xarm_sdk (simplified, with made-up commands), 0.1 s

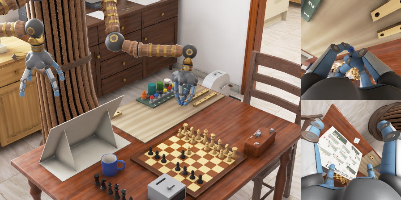R 450 -498 1089, 0 0 -100, 0 100 0, 195, tips 0 -110 179, 109 0 179, 0 109 179, -109 0 179. L 731 194 822, 13 -30 -95, -19 93 -32, 0, tips 0 -17 152, 18 2 182, 0 24 111, -15 0 181. Base. Camera 2087 -1455 2042, -61 62 -49, 72 70 -1
right.set_servo_cartesian([450.3, -498.3, 1089.2, 179.9, -0.2, 180.0])
right.set_gripper_position(850)
right.move_thumb(0.0, -109.6, 178.9)
right.move_index(109.4, 0.0, 179.0)
right.move_middle(0.0, 109.4, 179.0)
right.move_ring(-109.4, 0.0, 179.0)
left.set_servo_cartesian([731.1, 193.8, 822.1, -161.3, 3.7, -167.3])
left.set_gripper_position(0)
left.move_thumb(0.0, -17.1, 152.4)
left.move_index(17.8, 1.8, 181.7)
left.move_middle(0.1, 24.0, 111.0)
left.move_ring(-15.0, 0.1, 180.8)
base.move(0.0, 0.0, 0.0)

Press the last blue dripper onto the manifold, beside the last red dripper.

right.set_servo_cartesian([450.4, -498.3, 1089.2, 180.0, -0.1, 180.0])
left.set_servo_cartesian([731.1, 192.9, 823.9, -169.5, 4.5, -168.4])
left.move_thumb(0.0, -20.4, 149.4)
left.move_index(11.2, 1.7, 178.7)
left.move_middle(0.1, 26.3, 112.9)
left.move_ring(-9.0, 0.1, 178.0)
